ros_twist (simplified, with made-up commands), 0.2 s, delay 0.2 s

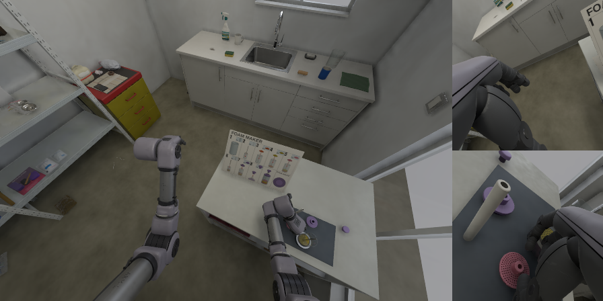R 360 -342 27, -9 -1 -100, -50 -87 5, 20, tips 15 22 108, 23 71 110, 5 43 74, -11 40 66, -27 38 59. L 564 264 342, 0 0 -100, -100 0 0, 96, tips 15 12 123, 26 -105 124, 5 -106 125, -16 -106 122, -40 -102 103. Base. Camera 229 8 942, 53 6 -85, 11 -99 0

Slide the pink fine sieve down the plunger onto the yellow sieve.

right_twist: {linear: {x: 0.000, y: 0.000, z: -0.031}, angular: {x: 0.00, y: 0.00, z: 0.00}}
right_gripper: {position: 0.015}
right_thumb: {thumb_x: 0.000, thumb_y: 0.020, thumb_z: 0.000}
right_index: {index_x: -0.004, index_y: -0.025, index_z: 0.000}
right_middle: {middle_x: 0.000, middle_y: 0.000, middle_z: 0.000}
right_ring: {ring_x: 0.000, ring_y: 0.000, ring_z: 0.000}
right_little: {little_x: 0.000, little_y: 0.000, little_z: 0.000}
left_twist: {linear: {x: 0.000, y: 0.000, z: 0.000}, angular: {x: 0.00, y: 0.00, z: 0.00}}
left_gripper: {position: 0.096}
left_thumb: {thumb_x: 0.000, thumb_y: 0.000, thumb_z: 0.000}
left_index: {index_x: 0.000, index_y: 0.000, index_z: 0.000}
left_middle: {middle_x: 0.000, middle_y: 0.000, middle_z: 0.000}
left_ring: {ring_x: 0.000, ring_y: 0.000, ring_z: 0.000}
left_little: {little_x: 0.000, little_y: 0.000, little_z: 0.000}
cmd_vel: {linear: {x: 0.000, y: 0.000}, angular: {z: 0.00}}
